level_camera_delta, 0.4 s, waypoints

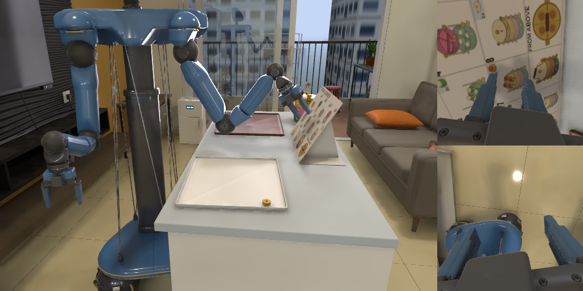R -556 576 1027, 1 100 -5, -98 0 -18, 94. L 369 352 1393, 58 81 -10, -71 57 41, 38. Base. Camera 1361, 0 34 94, 100 1 0

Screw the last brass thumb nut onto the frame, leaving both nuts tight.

R500499502500500500500 L437537364494488513500 B501499500
